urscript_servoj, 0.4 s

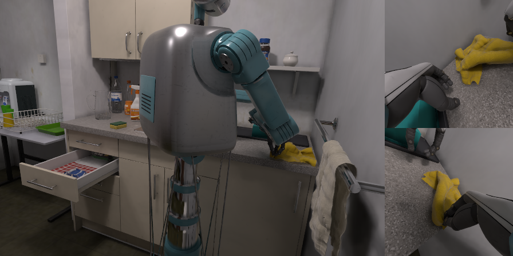R joints 40 8 -69 86 -1 -91 85, 461 -30 328, 3 -1 -100, 94 -35 3, 0, tips 13 42 124, 21 47 125, 4 49 125. L joints 57 11 -46 42 63 -51 -35, 622 113 366, 2 -2 -100, -69 72 -3, 36, tips 15 -21 125, 21 -73 126, 4 -72 126. Torso joints 473. Base. Camera -396 -807 706, 44 86 -25, 89 -45 5
servoj([0.6901, 0.1328, -1.2074, 1.5015, -0.0200, -1.5908, 1.4871]) # right
rq_move(255) # right
set_thumb([0.013, 0.042, 0.124]) # right
set_index([0.021, 0.047, 0.125]) # right
set_middle([0.004, 0.049, 0.125]) # right
servoj([0.9958, 0.1868, -0.7942, 0.7293, 1.0939, -0.8982, -0.6132]) # left
rq_move(159) # left
set_thumb([0.015, -0.021, 0.125]) # left
set_index([0.021, -0.073, 0.126]) # left
set_middle([0.004, -0.072, 0.126]) # left
set_torso([0.473])
set_base([0.000, 0.000, 0.0000])

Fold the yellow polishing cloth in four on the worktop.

set_thumb([0.022, 0.087, 0.094]) # right
set_index([0.017, 0.017, 0.105]) # right
set_middle([0.005, 0.033, 0.115]) # right
servoj([0.9427, 0.1862, -0.8267, 0.8273, 0.9934, -0.8652, -0.4453]) # left
set_index([0.022, -0.073, 0.126]) # left
